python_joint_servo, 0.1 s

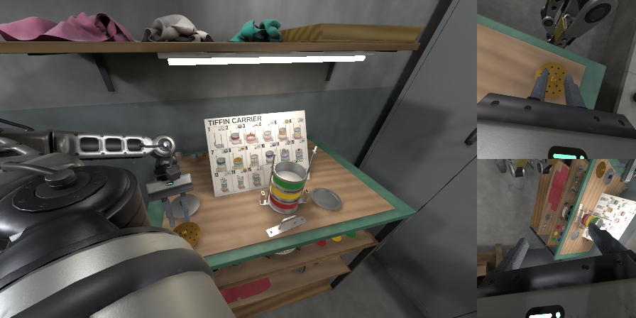R joints 141 89 -84 124 -35 103 -127, 223 -260 1268, 11 52 -85, -13 85 50, 110. L joints 83 120 -106 123 -65 81 -113, 150 375 955, -19 -54 -82, -94 33 0, 30. Torso joints 463. Base. Head 49 35. Camera 98 66 1353, 54 61 -58, 75 -66 0
right.servo_j([2.460, 1.547, -1.470, 2.171, -0.611, 1.798, -2.210])
right.gripper.move(0.110)
left.servo_j([1.447, 2.095, -1.843, 2.155, -1.139, 1.422, -1.977])
left.gripper.move(0.030)
torso.move(0.463)
base.move(0.000, 0.000, 0.000)
head.move(0.848, 0.619)

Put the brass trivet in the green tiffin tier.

left.servo_j([1.431, 2.020, -1.869, 2.137, -1.174, 1.428, -2.058])
head.move(0.847, 0.619)
